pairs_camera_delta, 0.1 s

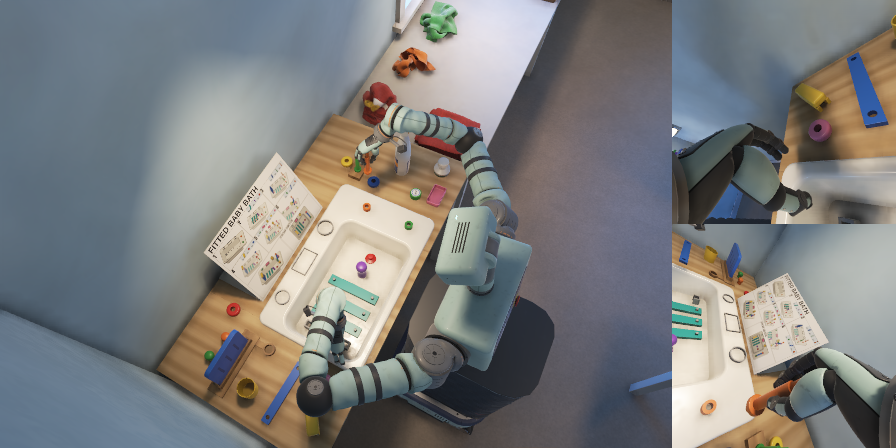R 105 -207 1516, 8 47 88, -99 15 1, 9, tips 13 29 104, 17 51 105, 3 50 105. L 5 385 1416, 9 46 88, -17 -86 47, 53, tips 13 -6 104, 18 -72 105, 4 -73 105. Base. Camera 1597, -8 -47 -88

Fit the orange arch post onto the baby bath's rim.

R: position x=-2 y=+19 z=+28 rotation rx=+0.3 ry=+2.1 rz=+3.9 grip=-9 thumb thumb_x=+0 thumb_y=+8 thumb_z=-2 index index_x=+0 index_y=-6 index_z=-2 middle middle_x=+0 middle_y=-3 middle_z=-1 | L: position x=+0 y=-3 z=-5 rotation rx=-0.1 ry=+0.0 rz=+0.0 thumb thumb_x=+0 thumb_y=+0 thumb_z=+0 index index_x=+0 index_y=+0 index_z=+0 middle middle_x=+0 middle_y=+0 middle_z=+0 | base forward=+0 left=+0 turn_left=+0.0
